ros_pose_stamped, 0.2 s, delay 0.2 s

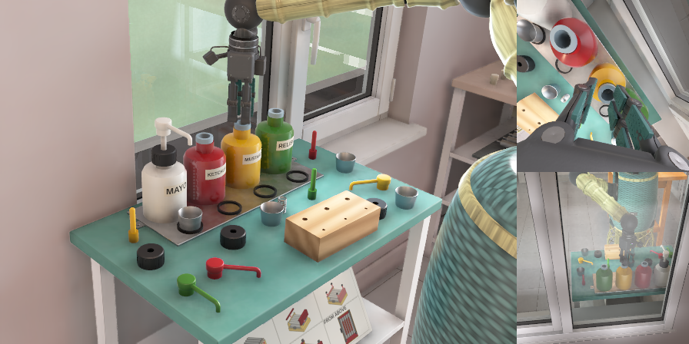R 856 -42 185, 1 0 -100, 73 -68 1, 31. Camera -298 719 751, 72 -51 -46, -56 -83 5
pose: {position: {x: 0.8556, y: -0.0422, z: 0.1853}, orientation: {x: 0.917, y: 0.399, z: 0.003, w: 0.003}}
gripper: {position: 0.0310}

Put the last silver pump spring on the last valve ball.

pose: {position: {x: 0.8306, y: -0.0461, z: 0.1935}, orientation: {x: 0.967, y: 0.256, z: 0.001, w: -0.001}}
